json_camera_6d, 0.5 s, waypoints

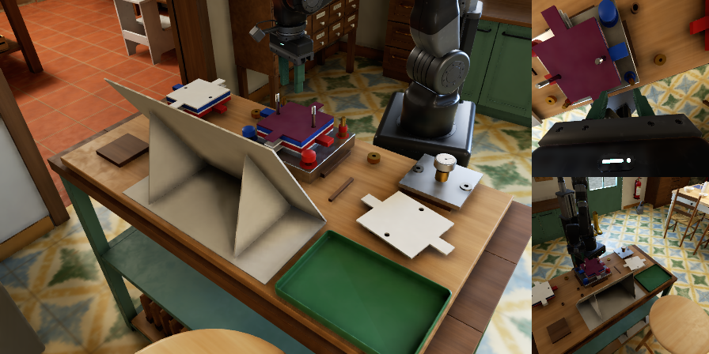R 63 -229 1072, 5 78 63, -56 -49 66, 46. Base. Camera 645, -6 -78 -62
{"arm": {"position": [0.063, -0.229, 1.072], "rotation": [-0.824, 0.389, -0.413, -0.565, -0.493, 0.662], "gripper": 0.046}, "base": [0.000, 0.000, 0.000]}

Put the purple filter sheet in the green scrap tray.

{"arm": {"position": [0.120, -0.189, 1.068], "rotation": [-0.643, 0.507, -0.575, -0.764, -0.366, 0.531], "gripper": 0.046}, "base": [0.000, 0.000, 0.000]}
